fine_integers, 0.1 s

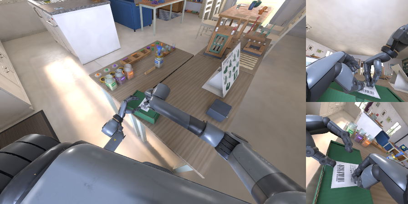R 511 171 918, 1 0 -100, 69 73 1, 0, tips 15 40 122, 24 50 125, 6 50 124, -13 51 121. L 454 233 946, 71 -65 -27, -62 -40 -67, 41, tips 17 -18 123, 26 -75 125, 6 -76 125, -15 -76 121. Base. Head 18 54. Camera 119 22 1483, 57 18 -81, 30 -95 0
51056,17148,91837,11585,29127,92,0,1495,4034,12163,2374,5021,12479,560,5049,12424,-1294,5112,12086,45436,23311,94618,-18122,17110,-18802,4105,1694,-1817,12346,2613,-7550,12487,560,-7595,12462,-1516,-7569,12092,0,0,0,3080,9368

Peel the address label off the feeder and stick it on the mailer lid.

51126,16913,91307,11645,29141,-25,0,1566,4338,12135,2373,5092,12436,560,5057,12441,-1338,5103,12089,45496,23311,94548,-18123,17113,-18813,4109,1703,-1793,12347,2657,-7553,12485,560,-7542,12464,-1562,-7572,12089,0,0,-1,3083,9367
